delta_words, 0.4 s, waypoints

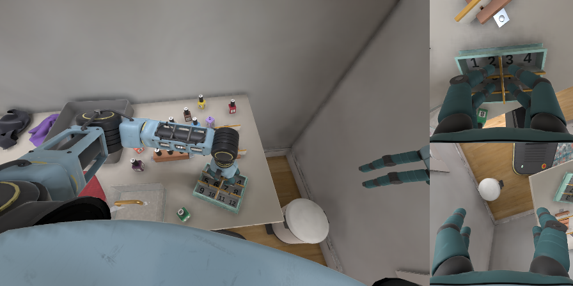R 389 350 115, 0 100 0, -97 0 23, 112, tips 19 -66 131, 19 66 131, -19 66 131, -19 -66 131. L 19 580 219, 0 100 1, 89 0 -46, 21, tips 19 18 131, 19 -19 131, -19 -19 131, -19 19 131. Base. Camera 645, -2 85 53, 100 2 0

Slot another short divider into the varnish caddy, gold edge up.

R right 0 tipaway 0t500500500i500500500m500500500r500500500 L right 32 up 36 away 61 cw 30 open 1t500500499i500500499m500499500r500501499 B500500500
